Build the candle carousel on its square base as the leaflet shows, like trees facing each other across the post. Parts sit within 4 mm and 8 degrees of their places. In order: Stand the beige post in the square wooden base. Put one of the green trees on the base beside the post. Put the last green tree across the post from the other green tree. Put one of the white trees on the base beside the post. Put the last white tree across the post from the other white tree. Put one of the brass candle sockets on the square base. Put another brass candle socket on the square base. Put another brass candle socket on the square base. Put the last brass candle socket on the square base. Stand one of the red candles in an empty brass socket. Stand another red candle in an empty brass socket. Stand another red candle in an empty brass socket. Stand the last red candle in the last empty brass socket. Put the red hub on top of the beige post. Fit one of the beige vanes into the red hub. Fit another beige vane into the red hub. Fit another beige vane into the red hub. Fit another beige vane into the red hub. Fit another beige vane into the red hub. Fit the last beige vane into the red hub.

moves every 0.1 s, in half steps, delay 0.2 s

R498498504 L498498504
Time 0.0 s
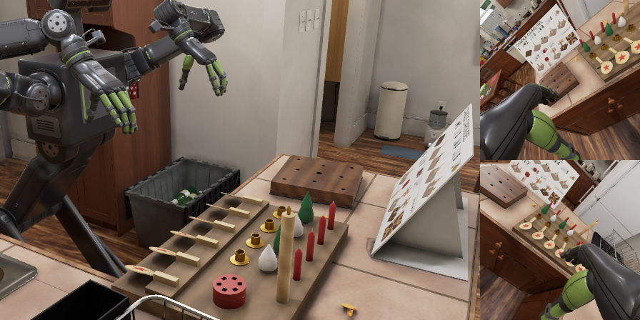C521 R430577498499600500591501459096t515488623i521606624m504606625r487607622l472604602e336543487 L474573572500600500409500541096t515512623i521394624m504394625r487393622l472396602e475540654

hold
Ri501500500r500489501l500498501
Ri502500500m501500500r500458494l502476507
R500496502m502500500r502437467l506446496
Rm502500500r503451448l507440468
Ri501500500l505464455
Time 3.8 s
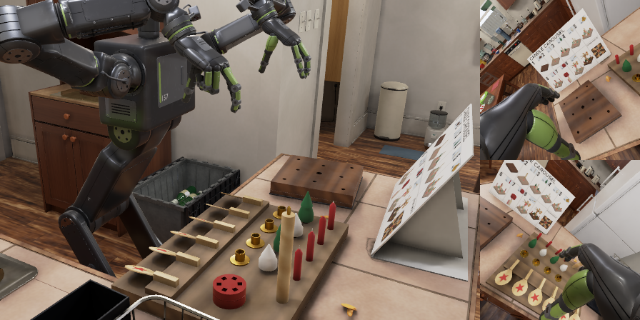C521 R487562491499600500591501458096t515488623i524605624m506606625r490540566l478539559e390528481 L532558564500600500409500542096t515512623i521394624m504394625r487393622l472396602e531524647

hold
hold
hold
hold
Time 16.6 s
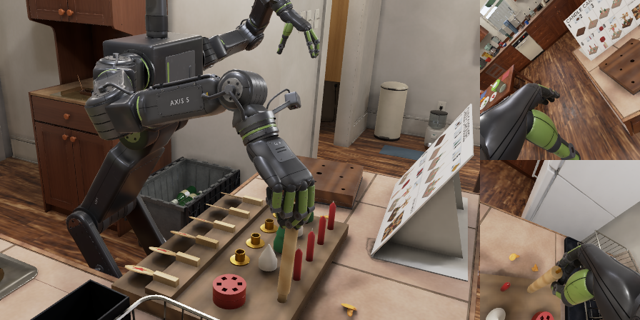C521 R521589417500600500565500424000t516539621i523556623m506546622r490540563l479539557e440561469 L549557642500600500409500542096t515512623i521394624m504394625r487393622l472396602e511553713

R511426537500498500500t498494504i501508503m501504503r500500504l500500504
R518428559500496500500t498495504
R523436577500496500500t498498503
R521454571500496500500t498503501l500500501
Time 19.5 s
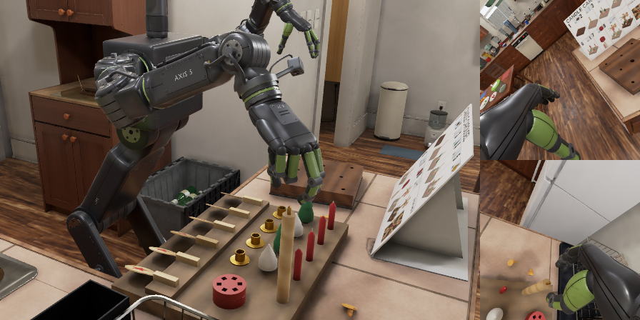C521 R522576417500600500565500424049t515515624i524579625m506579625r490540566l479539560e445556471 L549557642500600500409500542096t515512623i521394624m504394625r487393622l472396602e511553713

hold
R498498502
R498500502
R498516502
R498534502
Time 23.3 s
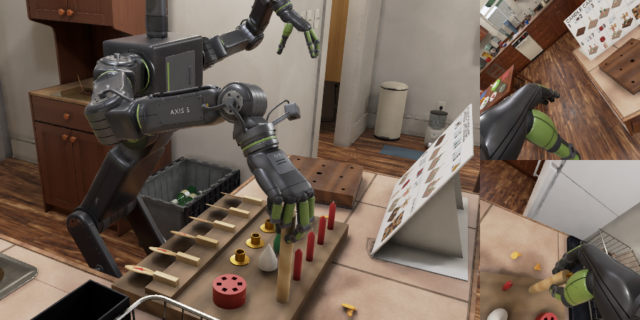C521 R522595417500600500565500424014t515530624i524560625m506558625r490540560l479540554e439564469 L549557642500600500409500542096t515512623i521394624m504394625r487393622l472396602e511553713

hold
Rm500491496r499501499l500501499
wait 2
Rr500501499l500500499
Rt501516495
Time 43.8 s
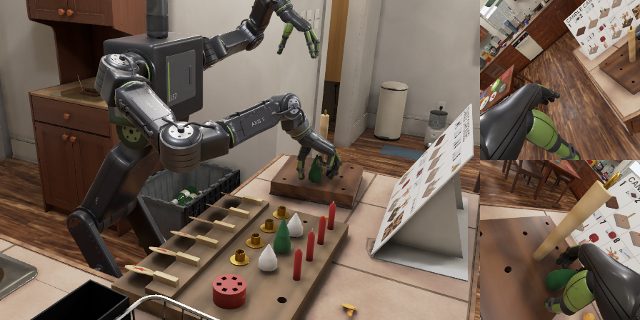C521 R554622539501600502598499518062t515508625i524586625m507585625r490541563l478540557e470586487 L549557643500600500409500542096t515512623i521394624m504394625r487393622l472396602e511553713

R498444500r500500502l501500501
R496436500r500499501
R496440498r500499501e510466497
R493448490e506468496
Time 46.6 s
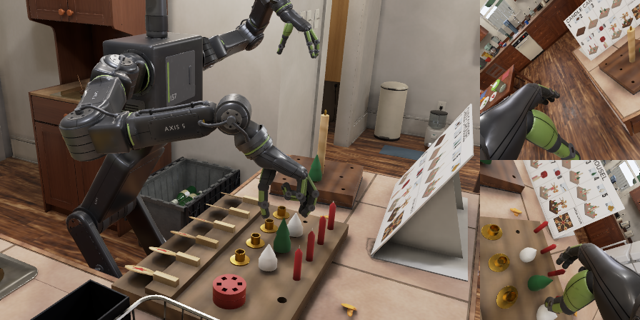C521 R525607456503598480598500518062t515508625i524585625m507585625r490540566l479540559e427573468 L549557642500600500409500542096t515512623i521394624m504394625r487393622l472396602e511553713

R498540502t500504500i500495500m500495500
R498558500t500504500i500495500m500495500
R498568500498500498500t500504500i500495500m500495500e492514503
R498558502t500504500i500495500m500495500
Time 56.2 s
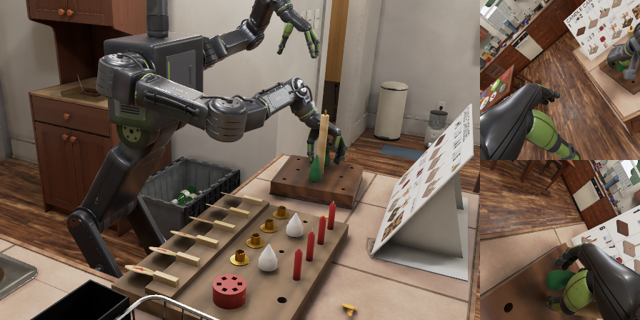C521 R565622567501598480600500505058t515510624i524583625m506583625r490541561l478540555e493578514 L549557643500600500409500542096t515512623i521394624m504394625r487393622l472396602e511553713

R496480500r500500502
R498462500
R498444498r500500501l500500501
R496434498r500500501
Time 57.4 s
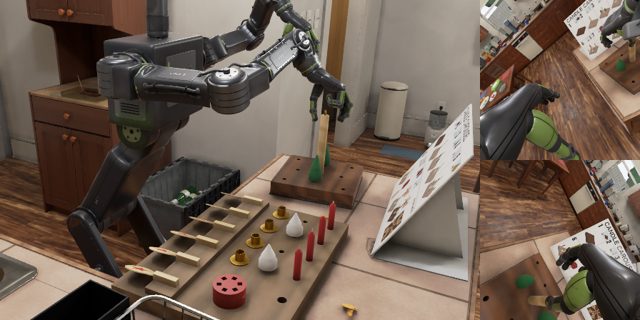C521 R564587564502598480600500505058t515510625i523583626m506583625r490540566l478539559e494559512 L549557643500600500409500542096t515512623i521394624m504394625r487393622l472396602e511553713

R469478424504498500500
R466496412506496500500
R463512404506496502500
R463522400506496500500
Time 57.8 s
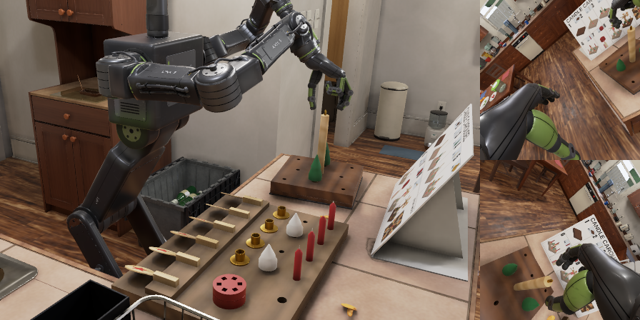C521 R559577550502599483600500507058t515510625i523583626m506583625r490540566l478539559e488557501 L549557643500600500409500542096t515512623i521394624m504394625r487393622l472396602e511553713

R461526401506496500500e429528437
R461526403506496502500e424522441
R461526403506496502500
R463528402506496500500
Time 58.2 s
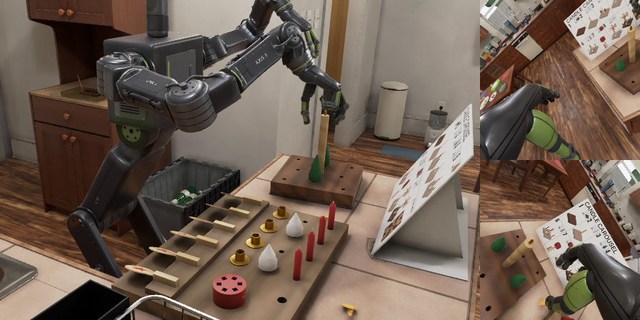C521 R552582529502599488599500510058t515510625i523583626m506583625r490540566l478539559e473563486 L549557642500600500409500542096t515512623i521394624m504394625r487393622l472396602e511553713

R463530402506496500500
R461532403504498502500
R461534403504498502500
R463538404506496502500
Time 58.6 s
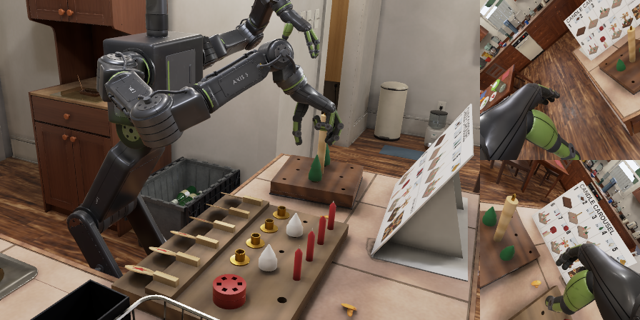C521 R545588508501600493599500514058t515510625i523583626m506583625r490540566l478539559e457569475 L549557643500600500409500542096t515512623i521394624m504394625r487393622l472396602e511553713

R465542406506496500500
R466546410506496500500
R468550422
R473554436502498500500
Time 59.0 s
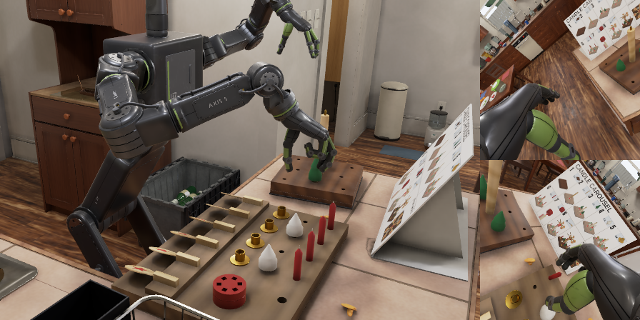C521 R538597487501600497599500516058t515510625i523583626m506583625r490540566l478539559e444573471 L549557643500600500409500542096t515512623i521394624m504394625r487393622l472396602e511553713

R483550459502498500500
R490540479
R495522492
hold
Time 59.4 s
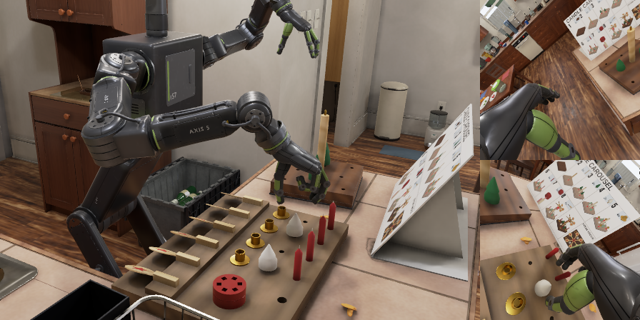C521 R533609473500600500598500518058t515510625i523583626m506583625r490540566l478539559e436577470 L549557642500600500409500542096t515512623i521394624m504394625r487393622l472396602e511553713

hold
hold
hold
R498498502
R498498504
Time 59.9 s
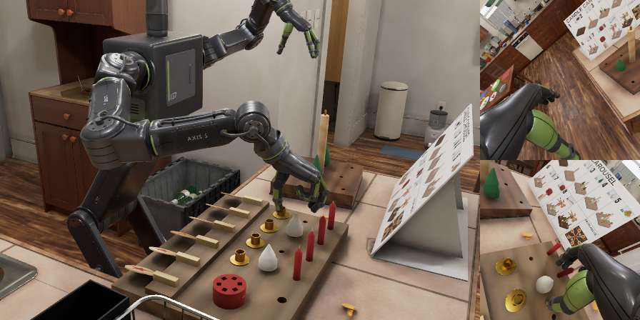C521 R533612472500600500598500518058t515510625i523583626m506583625r490540566l478539559e435578470 L549557642500600500409500542096t515512623i521394624m504394625r487393622l472396602e511553713

hold
hold
hold
R498514500t500505500i500495500m500495500
R498530500e498502498
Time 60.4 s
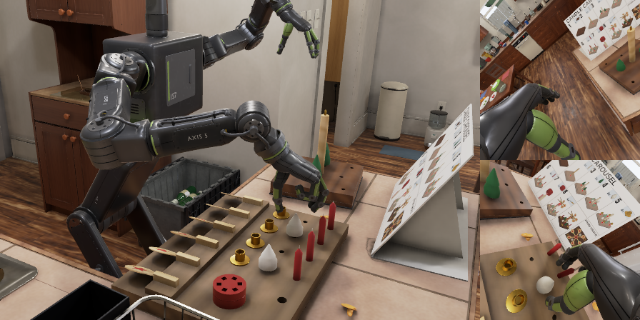C521 R533612472500600500598500518058t515510625i523583626m506583625r490540566l478539559e435578470 L549557642500600500409500542096t515512623i521394624m504394625r487393622l472396602e511553713

R498544500i500495500m500495500e496510500
R498546498t500504500i500495500m500495500
R498538500t500504500i500495500m500495500
R498528500t500504500i500495500m500495500
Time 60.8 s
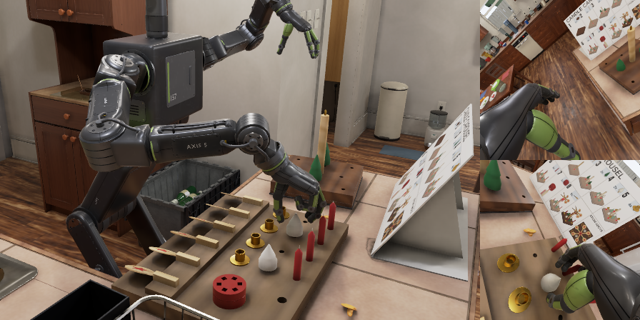C521 R533619472500600500598500518048t515515625i523577626m506578625r490540566l478539559e435579470 L549557643500600500409500542096t515512623i521394624m504394625r487393622l472396602e511554713

R498514502t500504500i500495500m500495500
Rt500505500i500495500m500495500
Rt500505500i500495500m500495500
Rt500505500i500494500m500495500
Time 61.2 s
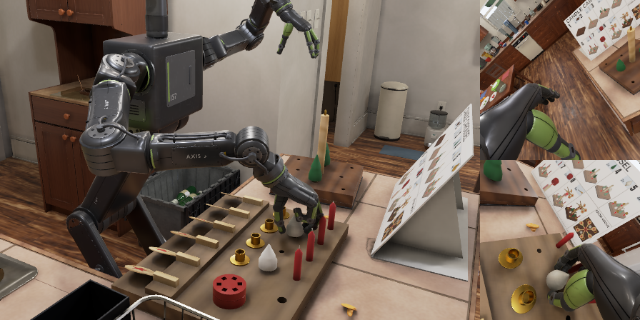C521 R533625472500600500598500518036t515520625i523570626m506571625r490540566l478539559e434581471 L549557642500600500409500542096t515512623i521394624m504394625r487393622l472396602e511553713

Rt500500499i500499500m500498500
Rt501508499i500496499m500497499r500500499
Rt501516496i499493497m500494497r500500497l500500497
Rt502522494i499490497m500491496l501500497
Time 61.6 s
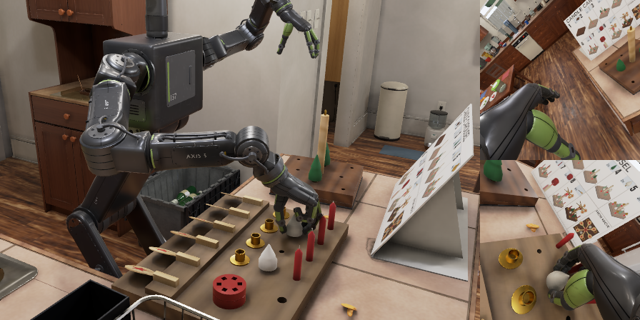C521 R533625472500600500598500518032t515521624i524568626m506568626r490540566l478539559e434582471 L549557642500600500409500542096t515512623i521394624m504394625r487393622l472396602e511553713

Rr500500497
R498498500i499489498m499491497r500500497l501501498
Rt502520495i498489497m499490497l501500498
Rr500500497l500500498
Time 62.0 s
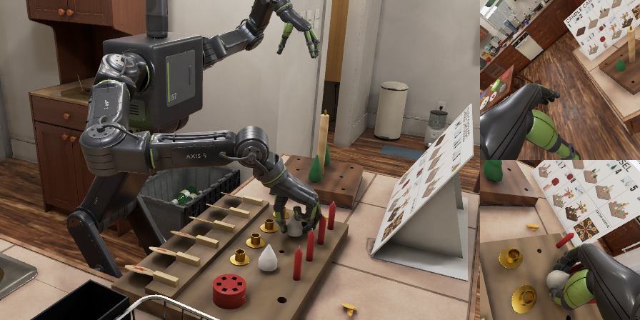C521 R533625472500600500598500518028t515524624i524567625m506568625r490540562l479539556e434582471 L549557642500600500409500542096t515512623i521394624m504394625r487393622l472396602e511553713

R498496500
R498486500r500501497l500500498
R498474500
R498464502r500501498l500501498
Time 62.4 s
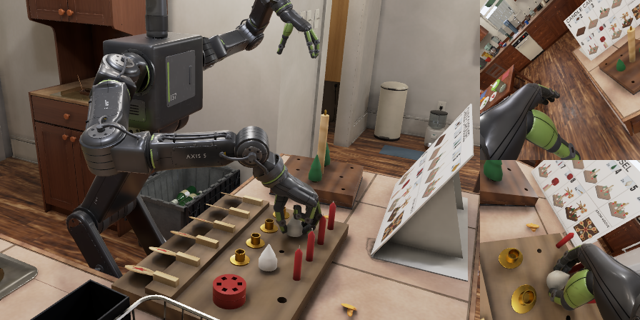C521 R533624472500600500598500518028t515524624i524567625m506567625r490540559l479540554e434582471 L549557642500600500409500542096t515512623i521394624m504394625r487393622l472396602e511553713

R501458508
R510454523500496500500
R523452540500490500500r500501499l500501499
R534456562500484500500
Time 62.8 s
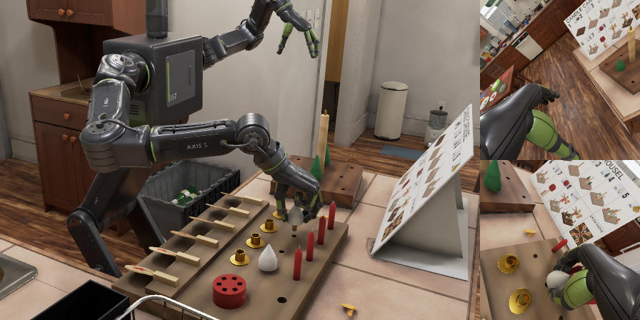C521 R533617473500600500598500518028t515524624i523567625m506567625r490541557l478541552e435579470 L549557642500600500409500542096t515512623i521394624m504394625r487393622l472396602e511553713

R546464581500480500500
R551472593500476500500e569492517
R553480596502476500500e572490521
R553486594502476500500e572496527
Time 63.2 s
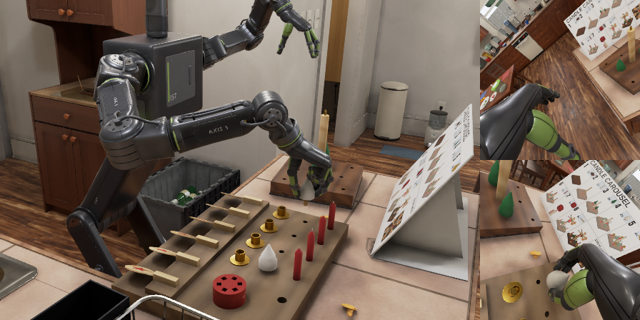C521 R541609488500600500595500531028t515524624i523567625m506567625r490542556l478542551e444578472 L549557642500600500409500542096t515512623i521394624m504394625r487393622l472396602e511553713

R551490595500476500500
R553492596500476500500
R553496596500476500500
R553500594500476498500
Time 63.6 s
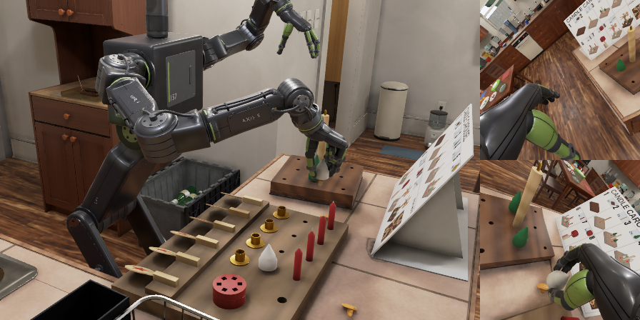C521 R553606509500600500588500548028t515524624i523567625m506567625r490542556l478542551e460577478 L549557643500600500409500542096t515512623i521394624m504394625r487393622l472396602e511553713

R551502595500476498500
R551506595502476498500
R549510591502478498500
R542520577500482500500
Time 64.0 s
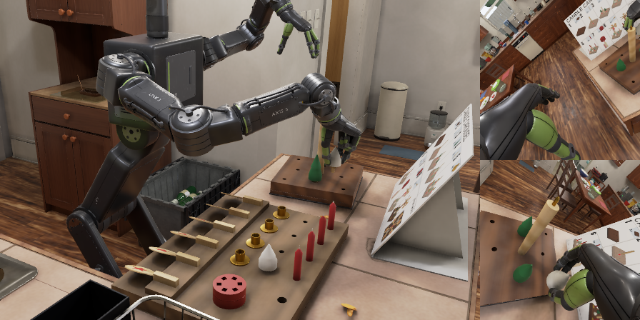C521 R565607531500600500577500564028t515524624i523567625m506567625r490542556l478542551e476577490 L549557643500600500409500542096t515512623i521394624m504394625r487393622l472396602e511553713

R532526560500484500500
R519530537500490498500
R505528516500496498500
R498516504
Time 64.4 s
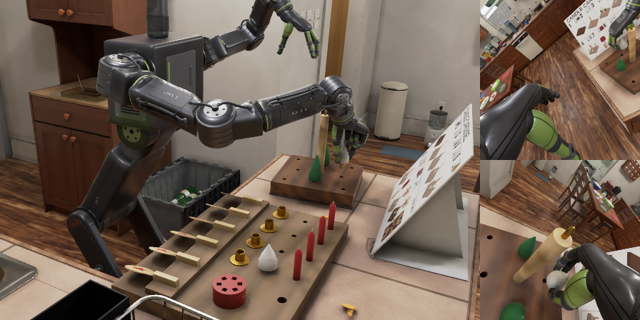C521 R573612547499600501568500574028t515524624i523567625m506567625r490542556l478542551e488577504 L549557643500600500409500542096t515512623i521394624m504394625r487393622l472396602e511553713

Re504496502
hold
R498498498
hold
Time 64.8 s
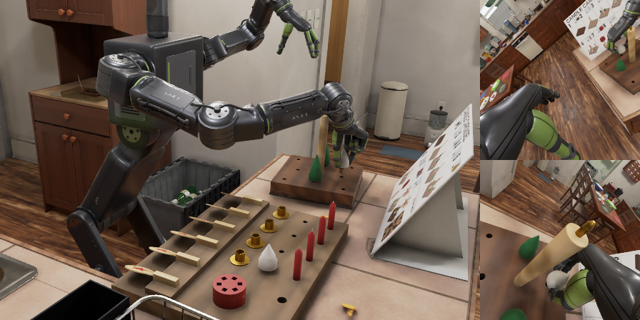C521 R574615548500600500567500574028t515524624i523567625m506567625r490542556l478542551e489579506 L549557642500600500409500542096t515512623i521394624m504394625r487393622l472396602e511553713

R498502498
R498506498
R498508498
R498508500t501520495r499501499
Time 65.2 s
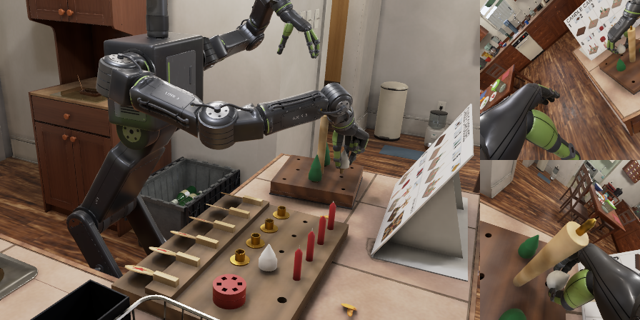C521 R574616548500600500567500574028t515524624i523567625m506567625r490542556l478542551e489579506 L549557643500600500409500542096t515512623i521394624m504394625r487393622l472396602e511553713

R498508500
R500508500
R500506498
R496504498
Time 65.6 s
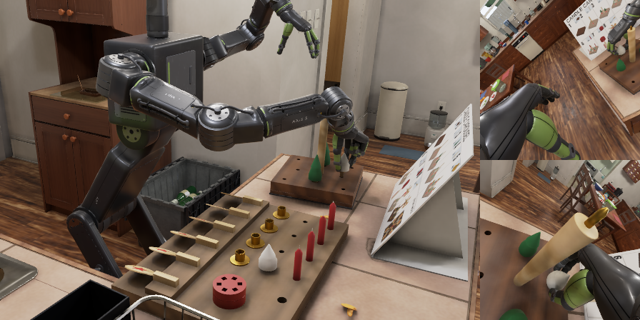C521 R574618548500600500567500574028t514524624i523567625m506567625r490543556l478542551e489580506 L549557643500600500409500542096t515512623i521394624m504394625r487393622l472396602e511553713

R496502498
hold
hold
hold
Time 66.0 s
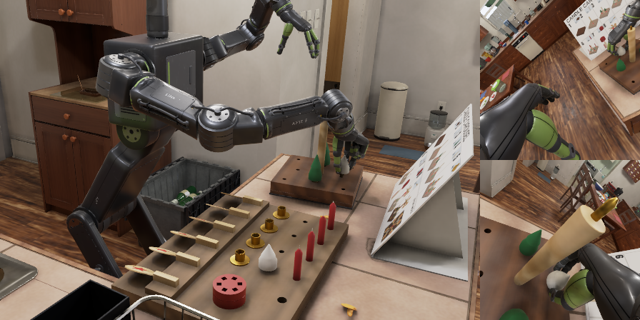C521 R574619548500600500567500574028t514524624i523567625m506567625r490543556l478542551e489581507 L549557643500600500409500542096t515512623i521394624m504394625r487393622l472396602e511553713

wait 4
R496506498
R496514498
R498512498
hold
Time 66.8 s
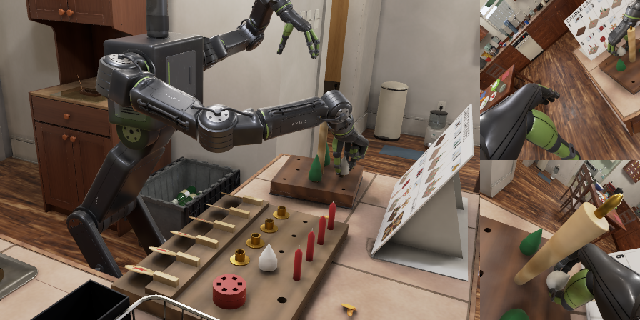C521 R574620548500600500567500574028t514524624i523567625m506567625r490543556l478542551e489581507 L549557643500600500409500542096t515512623i521394624m504394625r487393622l472396602e511553713

hold
hold
Rt501515496i499492498m501493497
Rt500505499i500497499m500498499
Rt500499500i500501500m500501500
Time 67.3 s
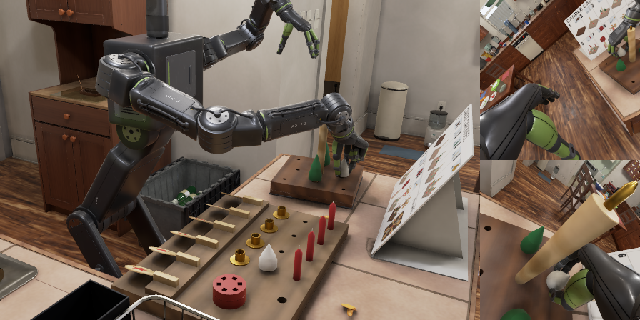C521 R574621548500600500567500574028t515524624i523567625m506567625r490543556l478542551e488582507 L549557643500600500409500542096t515512623i521394624m504394625r487393622l472396602e511553713

R496500498t500497500i500503500m499503500
Rt500496500i499505500m500505500
Rt500486500i500516500m500516500r500498504l501498504
Rt500490500i500513500m500513500r500499504l500499503
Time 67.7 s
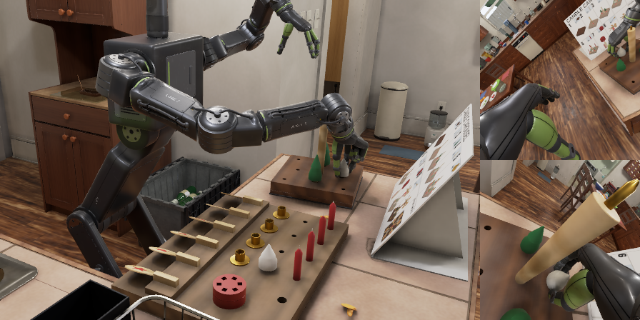C521 R574622548500600500567500574034t514521624i524569625m506569625r490543556l478542551e488582507 L549557643500600500409500542096t515512623i521394624m504394625r487393622l472396602e511553713

Rm500508500r500498507l501498506
hold
Rr500500503l500500503
R498494500r500500502l500500502
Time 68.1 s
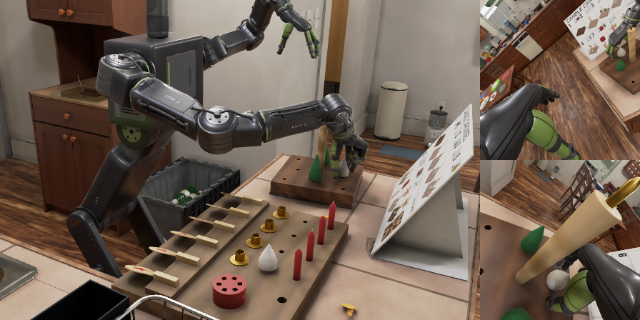C521 R574622548500600500567500574057t514510624i524583625m506583625r490540562l478539556e488582507 L549557643500600500409500542096t515512623i521394624m504394625r487393622l472396602e511553713

R498478498r500500502
R498460498
R496448498r500500501l501500501
R494442498r500500501
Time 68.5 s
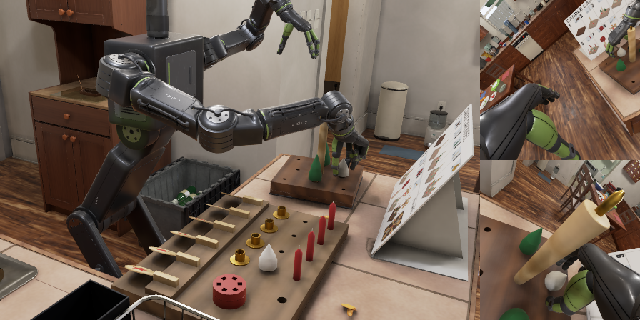C521 R574619548500600500567500574058t514510624i524583625m506583625r490540565l478539559e489581507 L549557643500600500409500542096t515512623i521394624m504394625r487393622l472396602e511553713

R489446487500500498500
R480454469m501500500
R466460444498500498500e473482458
R453464425496500496500
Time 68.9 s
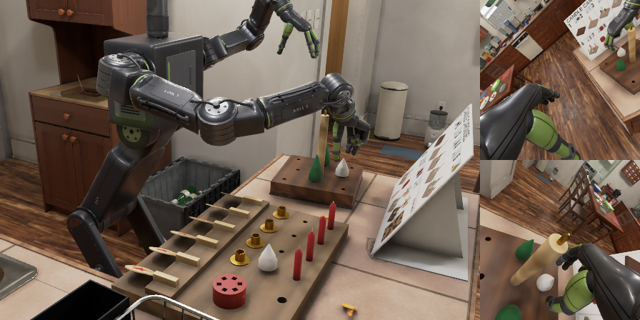C521 R573608546501600500567499574058t514510624i524583625m506583625r490540566l479539560e489576505 L549557643500600500409500542096t515512623i521394624m504394625r487393622l472396602e511553713

R446474414494500494500
R441484408494500494500
R441488406496500494500
R443490406496500494500
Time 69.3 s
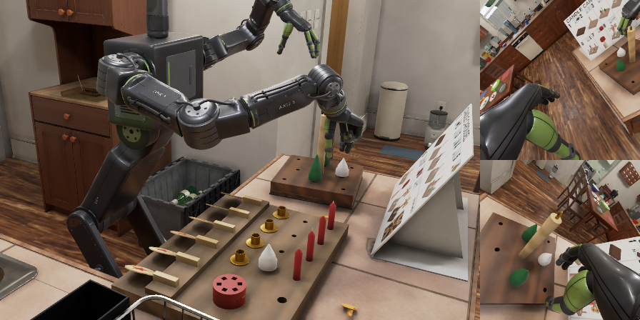C521 R564602529504600496567500574058t514510624i524583625m507583625r490540566l479539560e480574493 L549557642500600500409500542096t515512623i521394624m504394625r487393622l472396602e511553713

R443494406494500494500e435498455
R441496406494500494500e435498459
R441500404494500494500e435500465
R441502404494500494500e440502470
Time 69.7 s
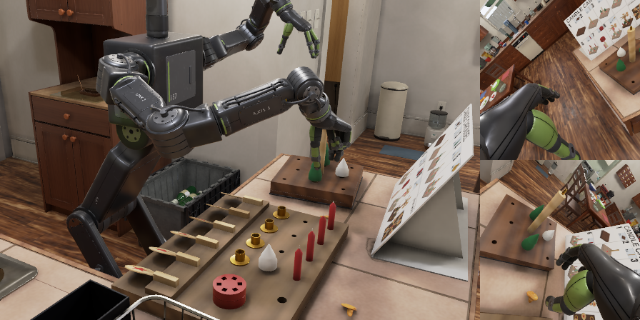C521 R553600508509599492567500574058t514510624i524583625m507583625r490540566l479539560e466575481 L549557643500600500409500542096t515512623i521394624m504394625r487393622l472396602e511553713

R441500406494500494500e438500474
R441504406494500496500e440496478
R443502406496500494500
R443504406496500494500
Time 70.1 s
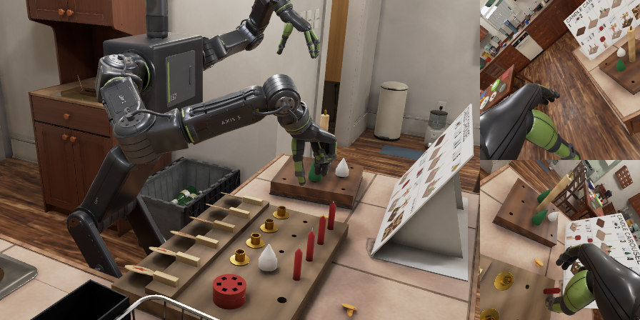C521 R541601486514598488567500574058t514510624i524583625m507583625r490540566l479539560e451576474 L549557643500600500409500542096t515512623i521394624m504394625r487393622l472396602e511554713

R441508406494500494500
R441508408494500494500
R441512408494500494500
R443516410494500496500
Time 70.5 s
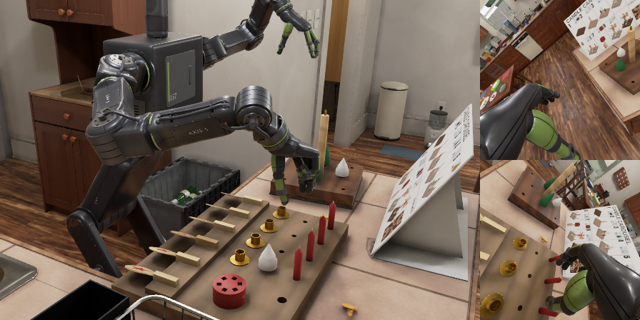C521 R529602465518597484567499574058t514510624i524583625m507583625r490540566l479539560e439575470 L549557642500600500409500542096t515512623i521394624m504394625r487393622l472396602e511553713

R450522417494500496500
R457526431496500496500
R469530452496500496500
R482528473
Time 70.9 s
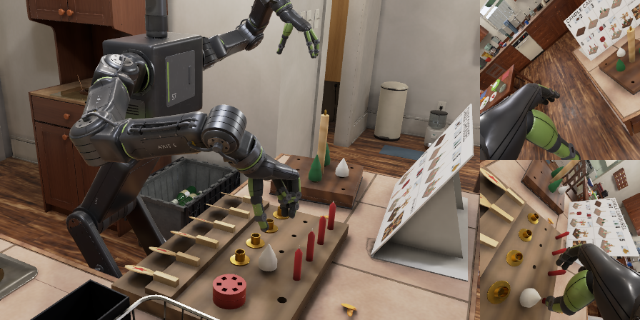C521 R519607446522596481567500574058t514510624i524583625m507583625r490540566l479539560e431575469 L549557642500600500409500542096t515512623i521394624m504394625r487393622l472396602e511553713

R491516491
hold
hold
hold
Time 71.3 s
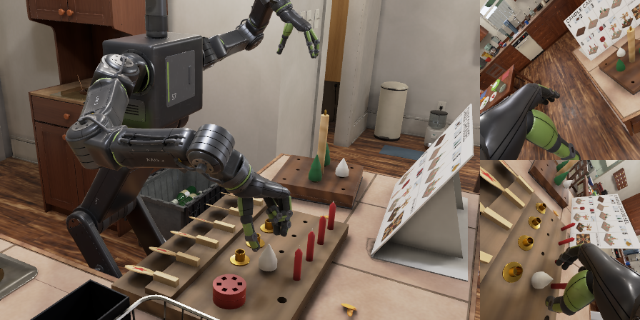C521 R516612440523595480567500574058t514510624i524583625m507583625r490540566l479539560e429577469 L549557642500600500409500542096t515512623i521394624m504394625r487393622l472396602e511553713

hold
R500498502
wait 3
R500512504t501505500i500495500m500495500e496498500
R500528504
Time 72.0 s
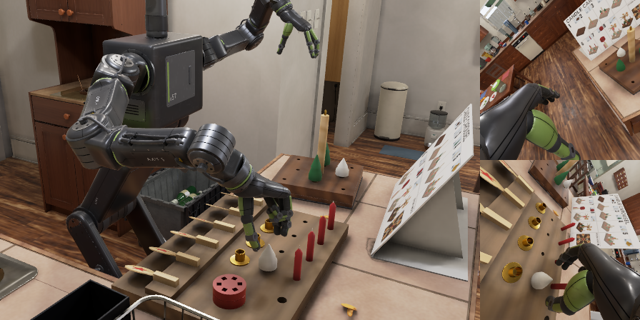C521 R516612440523595479567500574058t514510624i524583625m507583625r490540566l479539560e430577469 L549557642500600500409500542096t515512623i521394624m504394625r487393622l472396602e511553713

R498542502t500505500i500495500m500495500
R498548502t500504500i500495500m500495500
R498540502t500504500i500495500m500495500
R498526502t500504500i500495500m500495500
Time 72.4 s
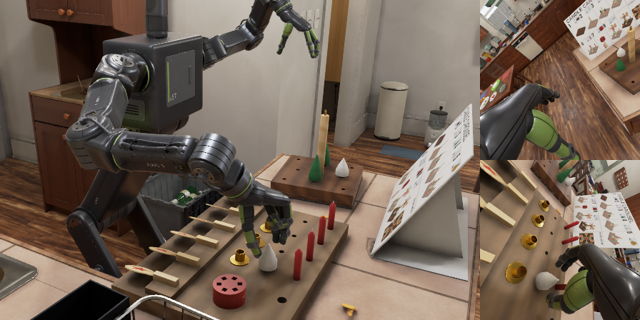C521 R516618441523595479567500574048t515515624i524578625m507578625r490540566l479539560e429578469 L549557642500600500409500542096t515512623i521394624m504394625r487393622l472396602e511553713

R498512502t500504500i500495500m500495500
Rt500504500i500495500m500495500
Rt500504500i500495500m500495500
Rt500504500i500495500m500495500
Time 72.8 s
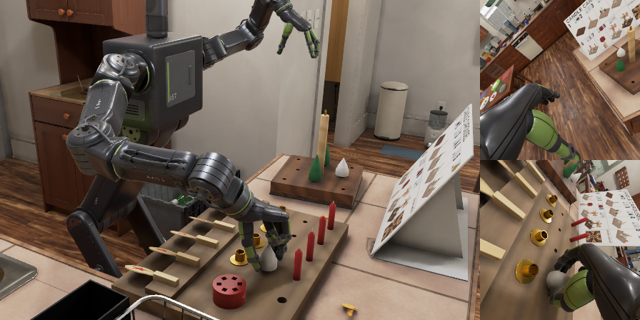C521 R516624441523595480567500574037t515519624i524572625m507571625r490540566l479539560e429581470 L549557642500600500409500542096t515512623i521394624m504394625r487393622l472396602e511553713

Rt500499500i500495500m500499500
R498498500t500504499i500498499m500498499
Rt501513498i499496499m499494498r500500498l500500498
Rt501520496i499493498m499491497r500500497l500500497
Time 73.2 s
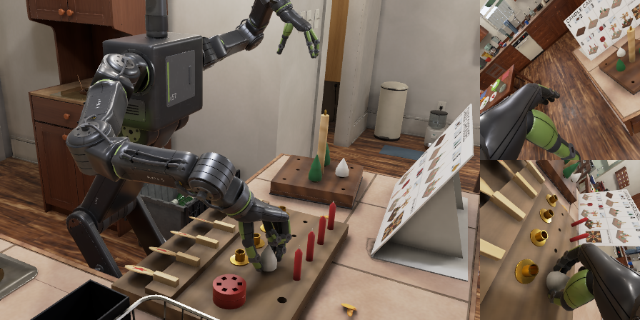C521 R516624441523595480567500574032t515521625i524567626m507568626r490540566l479539560e429581470 L549557642500600500409500542096t515512623i521394624m504394625r487393622l472396602e511553713

Rt501521495i499491498m499490497r500500497l501500497
Rt501521495i499488497m500489496r500500497l501501497
Rm500488496r500500497
Ri498489497r500500497l500500498
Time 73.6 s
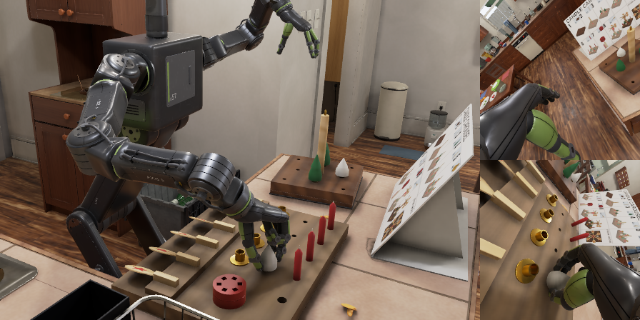C521 R516624441523595480567500574029t515524624i524567625m506567626r490540563l479539557e429581470 L549557642500600500409500542096t515512623i521394624m504394625r487393622l472396602e511553713

R498496502r500501497l500500498
R498486502
R498474502t502521494m500489496r500501497l500501498
R500466504
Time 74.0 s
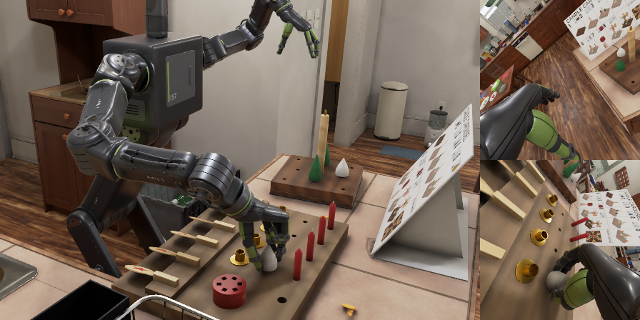C521 R516624441523595480567500574028t515523625i524566625m506567626r490541560l479540554e429581470 L549557642500600500409500542096t515512623i521394624m504394625r487393622l472396602e511553713

R501464512
R506462534500498500500t501521494r500501499l500501499
R514462557500496500500
R522468581500496500500
